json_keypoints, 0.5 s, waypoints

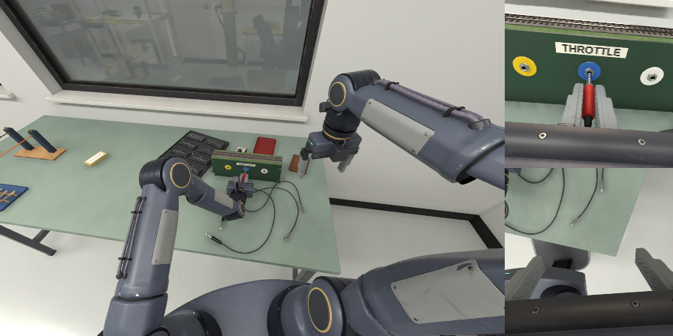R 356 -268 1167, 0 0 -100, 0 -100 0, 110. L 617 -83 876, 91 -31 -26, -32 -95 0, 13. Camera 51 -16 1551, 67 -12 -73, -18 -98 0
{"right": {"points": [356.0, -267.7, 1287.1, 356.2, -202.7, 1167.2, 356.0, -332.7, 1167.1]}, "left": {"points": [507.0, -45.6, 907.0, 611.3, -98.6, 875.6, 622.0, -67.6, 875.8]}}

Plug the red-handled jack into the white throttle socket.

{"right": {"points": [357.3, -268.6, 1286.7, 357.5, -203.6, 1166.6, 357.1, -333.6, 1166.7]}, "left": {"points": [470.9, -89.7, 907.1, 577.4, -136.1, 875.5, 583.8, -117.1, 875.5]}}
